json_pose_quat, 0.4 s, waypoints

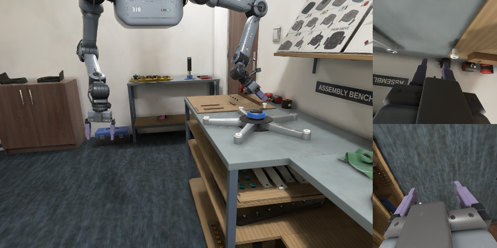R 172 -295 -10, 4 -11 -99, -21 -97 10, 94. L 142 586 86, 17 70 -70, -97 25 2, 39. Base. Camera 1268 -228 363, -91 29 -30, 31 95 -3
{"right": {"position": [0.172, -0.295, -0.010], "rotation": [0.054, 0.993, -0.103, 0.024], "gripper": 0.094}, "left": {"position": [0.142, 0.586, 0.086], "rotation": [0.303, -0.560, 0.731, 0.243], "gripper": 0.039}, "base": [0.000, 0.000, 0.000]}

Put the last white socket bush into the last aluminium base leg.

{"left": {"position": [0.085, 0.600, 0.078], "rotation": [0.312, -0.586, 0.701, 0.261]}}
